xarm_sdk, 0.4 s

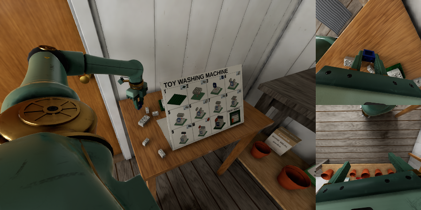R 430 -227 965, 0 0 -100, 0 100 0, 110. L 373 564 819, 1 0 -100, 93 37 1, 31. Base. Head 55 42. Camera 149 69 1296, 43 61 -67, 82 -57 0
right.set_servo_cartesian([430.3, -227.1, 965.3, -180.0, -0.1, -180.0])
right.set_gripper_position(850)
left.set_servo_cartesian([373.0, 564.1, 819.3, 179.5, -0.1, 112.0])
left.set_gripper_position(238)
base.move(0.0, 0.0, 0.0)
head.move(54.9, 41.9)

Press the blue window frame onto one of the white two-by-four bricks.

right.set_servo_cartesian([430.6, -227.4, 965.1, -180.0, 0.0, -180.0])
left.set_servo_cartesian([449.7, 533.5, 850.9, 179.5, 0.0, 88.2])
left.set_gripper_position(162)
